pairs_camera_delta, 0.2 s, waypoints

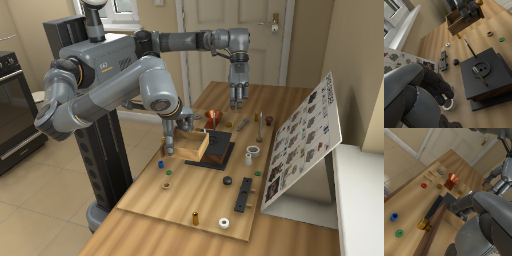R -39 32 797, 8 85 52, 34 -51 79, 92, tips 16 -9 123, 28 100 124, 6 100 125, -13 41 59. L 152 -92 998, 6 85 52, 5 -52 85, 38, tips 17 -19 123, 26 -74 125, 6 -74 125, -13 -40 66. Base. Camera 610, -7 -85 -52

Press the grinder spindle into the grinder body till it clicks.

R: position x=-10 y=-41 z=+32 rotation rx=+0.3 ry=+0.0 rz=+0.0 grip=-15 thumb thumb_x=+2 thumb_y=+32 thumb_z=+3 index index_x=-1 index_y=-17 index_z=+2 middle middle_x=+0 middle_y=-18 middle_z=-1 ring ring_x=+0 ring_y=+0 ring_z=-1 | L: position x=+51 y=+6 z=-18 rotation rx=-0.8 ry=-5.5 rz=-3.7 grip=+1 thumb thumb_x=+0 thumb_y=+0 thumb_z=+0 index index_x=+0 index_y=+0 index_z=+0 middle middle_x=+0 middle_y=+0 middle_z=+0 ring ring_x=+0 ring_y=+0 ring_z=+0 | base forward=+0 left=+0 turn_left=+0.0
